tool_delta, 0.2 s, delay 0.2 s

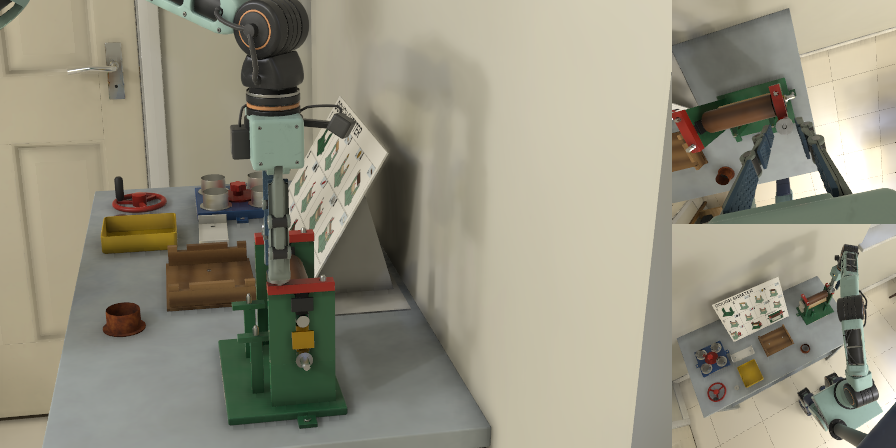R -76 438 1127, -1 100 0, 17 0 -99, 40. Base. Camera 658, 0 33 94, 100 1 0

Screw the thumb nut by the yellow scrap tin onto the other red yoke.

R480432478500500460508 B500500500
